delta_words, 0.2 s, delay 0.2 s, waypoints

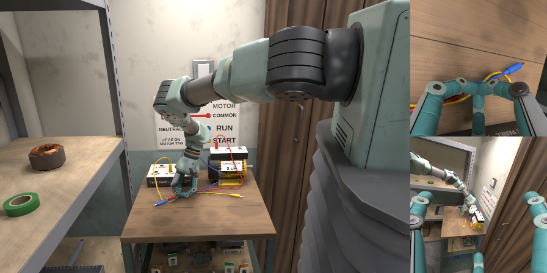R 609 39 736, -96 9 28, 29 29 91, 142, tips 0 -82 147, 71 41 147, -71 41 147. L -106 544 835, -31 91 -29, -65 -42 -63, 0, tips 0 4 135, 7 -4 135, -7 -4 135. Base. Camera 558, -1 35 94, 100 2 0

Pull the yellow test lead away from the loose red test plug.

R right 0 L up 17 near 4 tipaway 0 open 8t500485488i483510484m517510484 B500501500
